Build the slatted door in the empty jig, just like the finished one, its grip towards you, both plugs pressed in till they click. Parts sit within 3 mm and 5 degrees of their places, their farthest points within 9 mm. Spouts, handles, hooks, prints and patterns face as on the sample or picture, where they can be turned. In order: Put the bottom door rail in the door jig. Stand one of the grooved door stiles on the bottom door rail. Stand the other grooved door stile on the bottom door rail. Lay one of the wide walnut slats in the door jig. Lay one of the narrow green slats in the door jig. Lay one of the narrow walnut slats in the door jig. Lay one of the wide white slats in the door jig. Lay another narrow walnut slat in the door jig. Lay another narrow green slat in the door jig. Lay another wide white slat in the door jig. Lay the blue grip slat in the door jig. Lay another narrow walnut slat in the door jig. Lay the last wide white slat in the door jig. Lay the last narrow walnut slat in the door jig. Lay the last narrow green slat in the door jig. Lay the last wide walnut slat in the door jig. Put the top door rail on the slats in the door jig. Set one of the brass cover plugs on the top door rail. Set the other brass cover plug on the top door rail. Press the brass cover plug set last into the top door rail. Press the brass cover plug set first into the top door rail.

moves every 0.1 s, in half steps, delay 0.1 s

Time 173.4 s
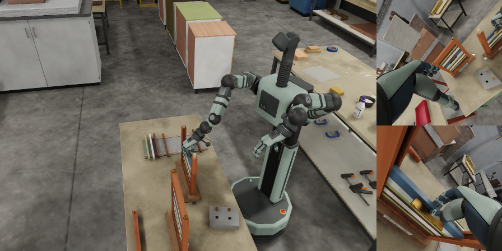C537 R507795575500600503402500480007t512529604i520549605m505549605r492537547e562699622 L586707486500600500598500521081t513510603i518411604m503411605r489410602e662673532

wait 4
R500498504t502510497i499495498m500495498
Rt501503499i500498499m500498499
R500496504t500499500i500501500m500501500
R502492504
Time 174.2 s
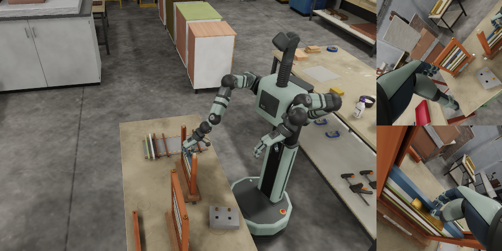C537 R507795575500600503402501480008t512528604i520549605m505550605r492537547e562699622 L586707486500600500598500521081t513510603i518411604m503411605r489410602e662673532

R503474506t500499500i500501500m500501500
R507460511500498500500i500501500m500501500
R520468530498492502500t500498500i500503500m500503500r500499501
R532486550496488502500t500498500r500499504
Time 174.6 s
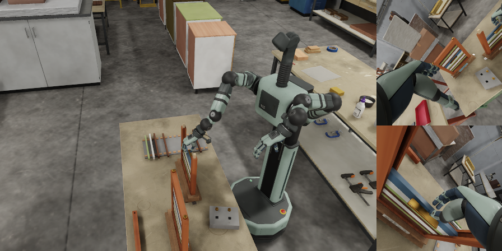C537 R508790577499600503402500479011t512527604i520551605m505551605r492537547e563695624 L586707486500600500598500521081t513510603i518411604m503411605r489410602e662673532

R536504566496488500500r500499504
R531518575496488500500r500499504
R524532582498490500500r500499504
R517542587500492500500r500499504
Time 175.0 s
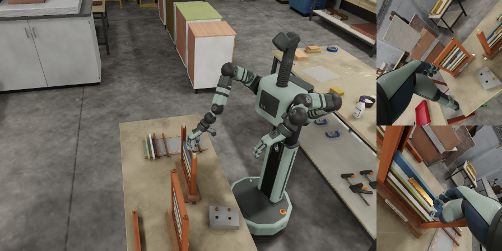C537 R514792592498600500405498470015t512525604i520553605m505554605r492535551e561686632 L586707486500600500598500521081t513510603i518411604m503411605r489410602e662673532

R511548591500494500500r500499503
R512550593500494500500
R512550597500494500500
R510550597500494500500r500500501
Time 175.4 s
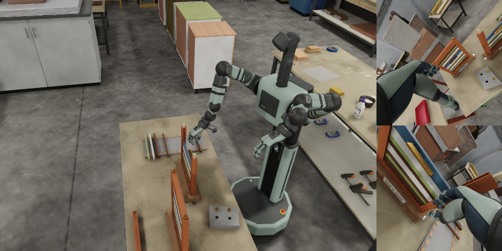C537 R517802611499600500406499465015t512525604i520553605m505554605r492534555e554688640 L586707486500600500598500521081t513510603i518411604m503411605r489410602e662673532

R512550597
R512550595500498500500
R512550595500500502500
R512552597500504502500
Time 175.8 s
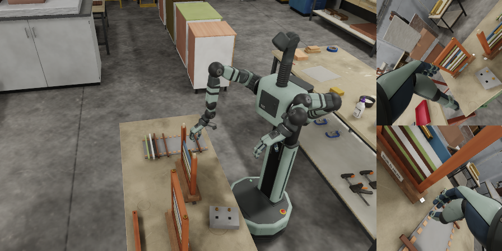C537 R519812630499600500407499463015t512525604i520553605m505554605r492534556e545694650 L586707486500600500598500521081t513510603i518411604m503411605r489410602e662673532

R514550597500508500500
R514550597500510500500
R514550595500512500500
R513552591500514500500
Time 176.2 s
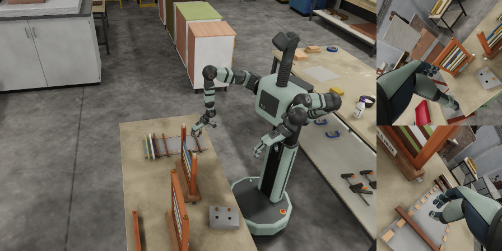C537 R521823650498600500405498468015t512525604i520553605m505554605r492534556e537706662 L586707486500600500598500521081t513510603i518411604m503411605r489410602e662673532

R514554577500512500500
R511554557500508500500
R506548532500504500500
R504538514500502500500
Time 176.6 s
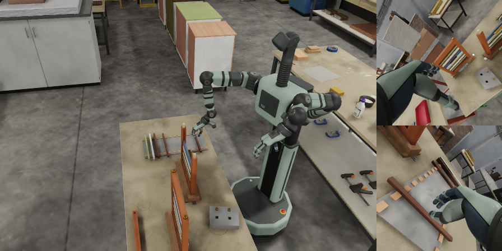C537 R524836668499600500403499477015t512525604i520553605m505554605r492534556e534720670 L586707487500600500598500521081t513510603i518411604m503411605r489410602e662673532

R502520504
R502506502
hold
hold
hold
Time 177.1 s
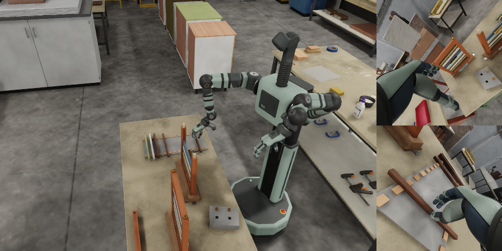C537 R524840669499600500403499477015t512525604i520553605m505554605r492534556e533726671 L586707486500600500598500521081t513510603i518411604m503411605r489410602e662673532

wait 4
R502500498
hold
hold
hold
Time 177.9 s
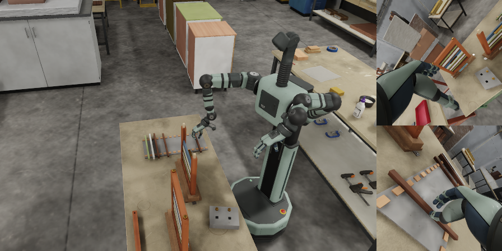C537 R524840668499600500403499477015t512525604i520553605m505554605r492534556e533726671 L586707486500600500598500521081t513510603i518411604m503411605r489410602e662673532

R502506502
R502512502500500502500
R502516502
R502518502
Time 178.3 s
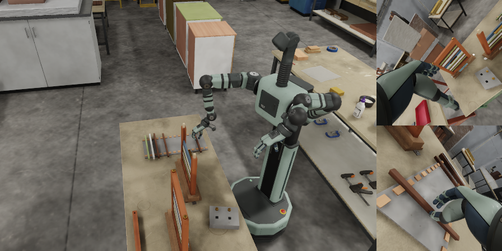C537 R524842668498600500403498477015t512525604i520553605m505554605r492534556e533727671 L586707486500600500598500521081t513510603i518411604m503411605r489410602e662673532

R502516502
R502514502
hold
hold
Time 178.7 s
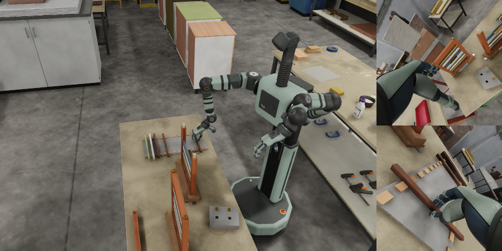C537 R524846668498600500403498477015t512525604i520553605m505554605r492534556e534731671 L586707486500600500598500521081t513510603i518411604m503411605r489410602e662673532

Rt500502500i500499500m500498500
Rt500505500i500496500m500495500
Rm500495500
Rt500505500i500496500m500495500
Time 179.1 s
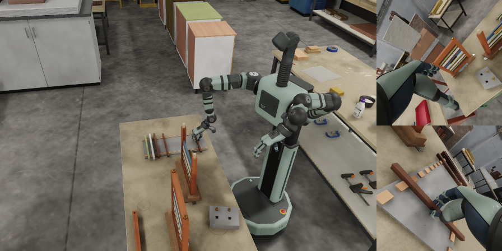C537 R524846668498600500403498477011t512528605i520551605m505551606r492534556e534731671 L586707486500600500598500521081t513510603i518411604m503411605r489410602e662673532

Rt500502499i499500500m500499499
R502500500t501507498i499498499m500497498r500500499
Rt501511496i499496498m500495497r500500497
Rt502513495i499494498m500493497
hold
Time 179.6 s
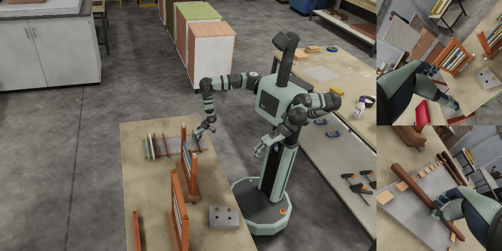C537 R524846668498600500403498477009t512529604i520550605m505550605r492534555e534731671 L586707486500600500598500521081t513510603i518411604m503411605r489410602e662673532

Rt501512496r500500498
Rr500500498
Rr500500498
hold
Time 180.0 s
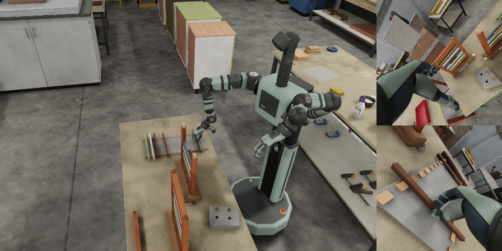C537 R524846668498600500403498477007t513530604i520550605m506550605r492534552e534731671 L586707486500600500598500521081t513510603i518411604m503411605r489410602e662673532

R500496502r500500498
R502478502
R502456500
R501438494500502498500r500501498
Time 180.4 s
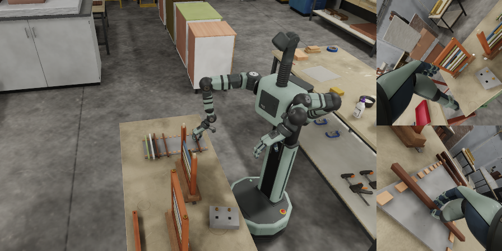C537 R524845668498600500403498477007t513530604i520550605m506550605r492534550e533729671 L586707486500600500598500521081t513510603i518411604m503411605r489410602e662673532

R502430486499506494500
R503444463501512488500
R505460443504518483500
R501458427504520483500r500501499
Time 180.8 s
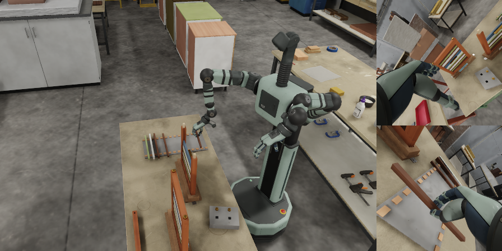C537 R524832665501600500402501480007t513530604i520550605m506550605r492535548e534714670 L586707487500600500598500521081t513510603i518411604m503411605r489410602e662673532

R498450418504518483500
R498440418
R496434422501504496500
R495430424500500498500
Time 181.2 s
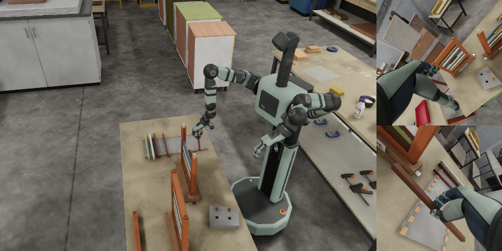C537 R525820647513599503401514493007t513530604i520550605m506550605r492536547e539701659 L586707486500600500598500521081t513510603i518411604m503411605r489410602e662673532

R493426424500498500500
R494426422500498500500
R494428422500496500500
R491428425
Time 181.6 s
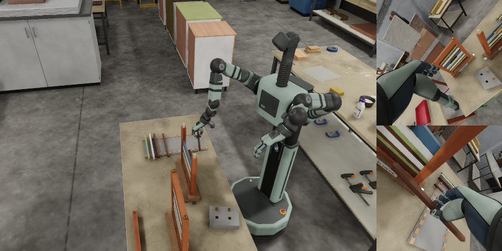C537 R523805629514599503401514493007t513530604i520550605m506550605r492536547e548688651 L586707486500600500598500521081t513510603i518411604m503411605r489410602e662673532

R489428425500496498500
R487426427500494498500
R483424428498494500500
R479426428498494500500
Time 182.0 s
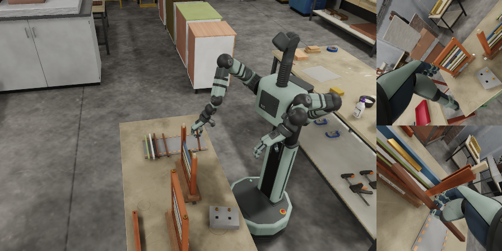C537 R521791614514599504402515491007t513530604i520550605m506550605r492536547e557679646 L586707486500600500598500521081t513510603i518411604m503411605r489410602e662673532

R477426428500492500500
R475426431500492500500
R474428433498494500500
R471426431498492500500
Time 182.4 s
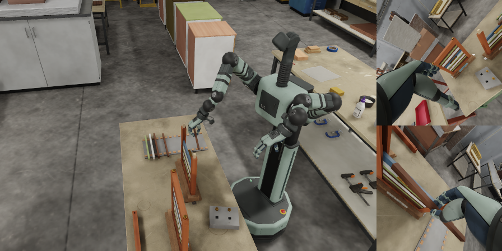C537 R516773595514599505402515485007t513530604i520550605m506550605r492536547e564675642 L586707486500600500598500521081t513510603i518411604m503411605r489410602e662673532

R472426435500492500500
R473434443500492500500
R478450450498494500500
R486486469498496500500
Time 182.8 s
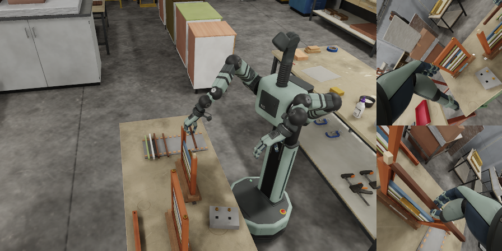C537 R510758580514599506403515479007t513530604i520550605m506550605r492536547e567677636 L586707486500600500598500521081t513510603i518411604m503411605r489410602e662673532

R493522489
R496536500
R500536504
R502534504
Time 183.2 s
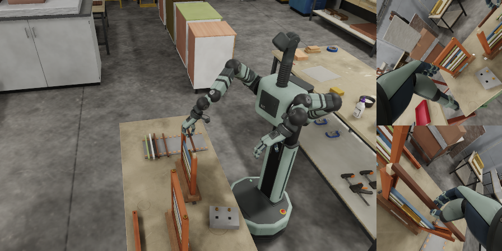C537 R507760575514599506404515477007t513530604i520550605m506550605r492536547e566681632 L586707486500600500598500521081t513510603i518411604m503411605r489410602e662673532

R502526504
R502514504
R500504504
R500500504
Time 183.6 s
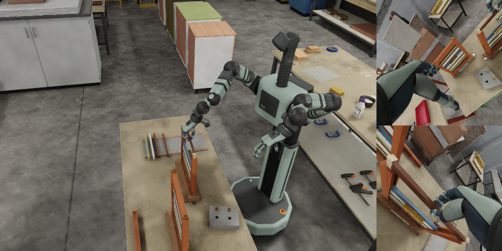C537 R508765575514599505404515477007t513530604i520550605m506550605r492536547e565683631 L586707486500600500598500521081t513510603i518411604m503411605r489410602e662673532

hold
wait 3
Rt500511496
hold
R501498506
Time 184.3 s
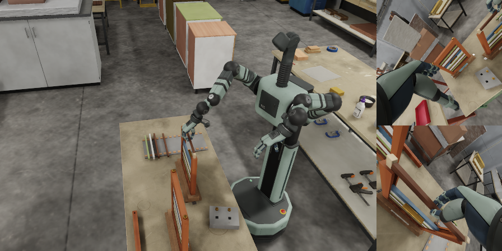C537 R508766575514599505404515477007t512530604i520550605m506550605r492536547e564684631 L586707486500600500598500521081t513510603i518411604m503411605r489410602e662673532

hold
hold
hold
R502504504499500504500
R500508504
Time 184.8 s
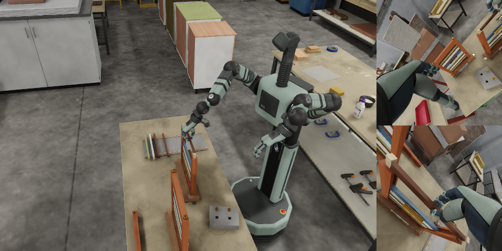C537 R508766575514599505404515477007t512530604i520550605m506550605r492536547e564683631 L586707486500600500598500521081t513510603i518411604m503411605r489410602e662673532

R499508504499500504500
R496508502
R494506503
R494504503
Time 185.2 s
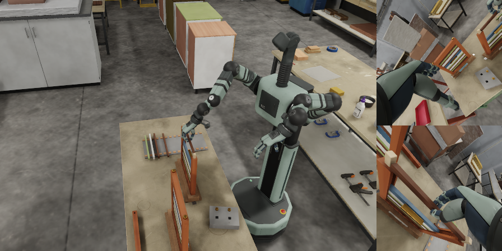C537 R507768575511599504403512477007t512530604i520550605m506550605r492536547e564684631 L586707486500600500598500521081t513510603i518411604m503411605r489410602e662673532

R500504504497500510500
R509506505495500521500
R508504503
R504500503499500504500
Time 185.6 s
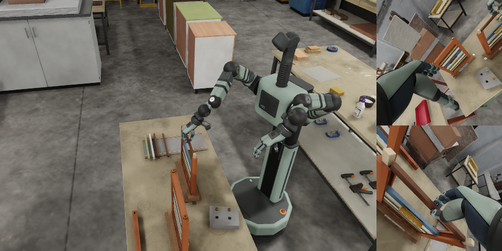C537 R506769575506600503403506477007t512530604i520550605m506550605r492536547e565683631 L586707486500600500598500521081t513510603i518411604m503411605r489410602e662673532

hold
hold
hold
hold
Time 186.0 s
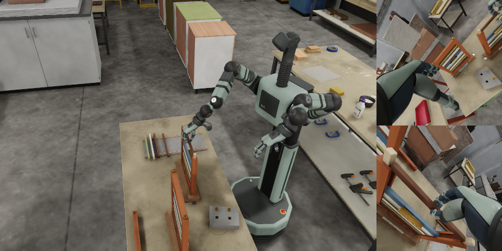C537 R507770575501600502403502477007t512530604i520550605m506550605r492536547e565683631 L586707486500600500598500521081t513510603i518411604m503411605r489410602e662673532

hold
R502516504499500504500
R502538504499500508500
R502554504499500508500
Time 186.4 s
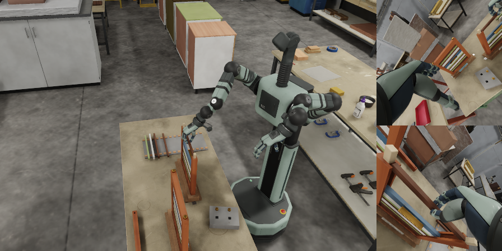C537 R507772575499600501403500477007t512530604i520550605m506550605r492536547e565684630 L586707486500600500598500521081t513510603i518411604m503411605r489410602e662673532

R502560502497500508500
R502562502
R502560504
R501546506500500502500
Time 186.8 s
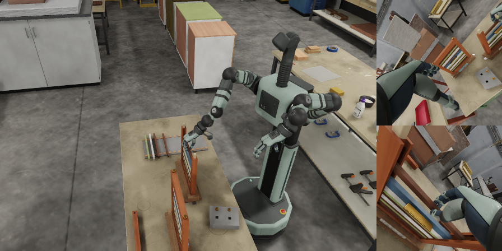C537 R507786575495600500403495476007t512530604i520550605m506550605r492536547e563691626 L586707486500600500598500521081t513510603i518411604m503411605r489410602e662673532

R500534504
R502516502
hold
hold
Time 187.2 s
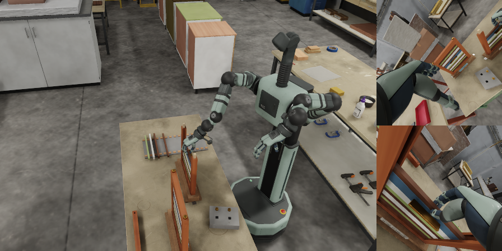C537 R507792575494600500403495476007t512530604i520550605m506550605r492536547e562696624 L586707486500600500598500521081t513510603i518411604m503411605r489410602e662673532

hold
R500498504
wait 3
Rt501506498i500498499m499497498
R502496504t500501500i500499500m500499500
R502494504t500499500i500501500m500501500
R500490504
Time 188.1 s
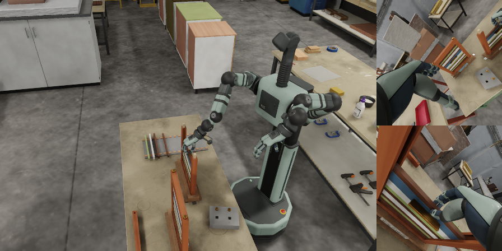C537 R507792575494600500403495476008t512529604i520550605m505550605r492536547e562696624 L586707486500600500598500521081t513510603i518411604m503411605r489410602e662673532

R502476504t500499500i500501500m500501500
R505464509t500499500i500501500m500501500
R510464529500502498500t500498500i500502500m500502500
R517472552500506496500i500501500r500499503
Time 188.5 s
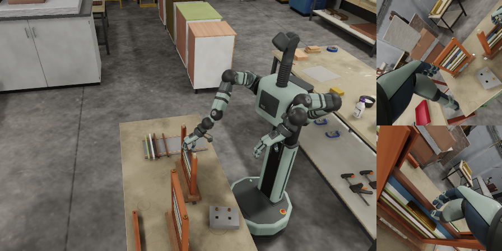C537 R507787576494600500403494476011t512528604i520552605m506552606r492536547e563692626 L586707486500600500598500521081t513510603i518411604m503411605r489410602e662673532

R522480576500508496500i500501500r500499504
R525484592500508496500r500500505
R522488598500508496500t501499500r500499505
R517496601500508496500r500499504
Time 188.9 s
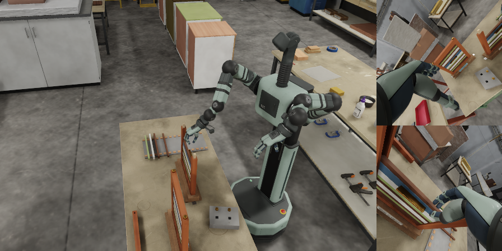C537 R511783588497600500402497481014t512526604i520553605m506553606r492535550e563682635 L586707486500600500598500521081t513510603i518411604m503411605r489410602e662673532

R507510602500508496500r500499503
R494522599500508496500
R480534595500508498500
R469544589500506500500
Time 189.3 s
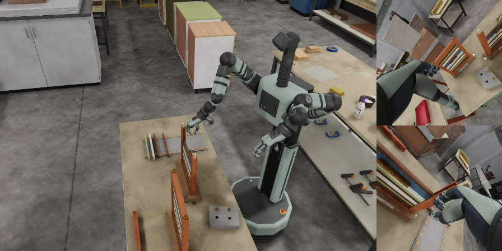C537 R513784613500600500401500488015t513525604i520553605m506553606r492534555e559677648 L586707486500600500598500521081t513510603i518411604m503411605r489410602e662673532

R462550585500506500500
R460552584500506500500
R458554582502506500500
R457554578
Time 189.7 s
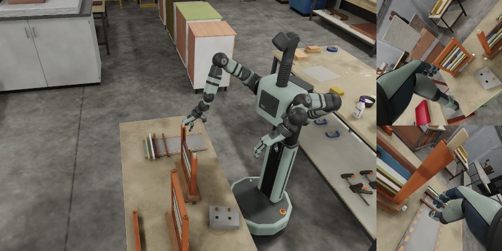C537 R504795631500600499400500492015t513525604i520553605m506553606r492534555e549683657 L586707486500600500598500521081t513510603i518411604m503411605r489410602e662673532

R455554578500504500500
R453554574
R452556570500502502500
R452556570500502502500
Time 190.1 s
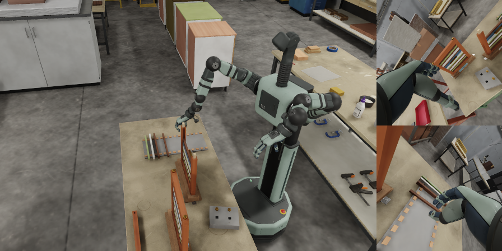C537 R494807647501600500400501495015t513525604i520553605m506553606r492534555e541694666 L586707486500600500598500521081t513510603i518411604m503411605r489410602e662673532

R450556567
R448556565
R449554561
R454548552
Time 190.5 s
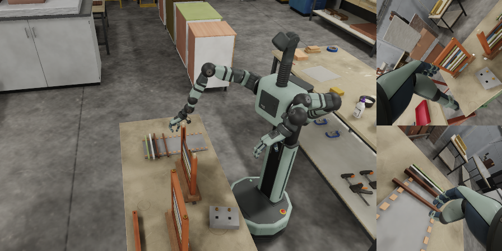C537 R482820662500600500400500496015t513525604i520553605m506553606r492534555e535708673 L586707486500600500598500521081t513510603i518411604m503411605r489410602e662673532

R465536541
R477522525
R491510511
hold
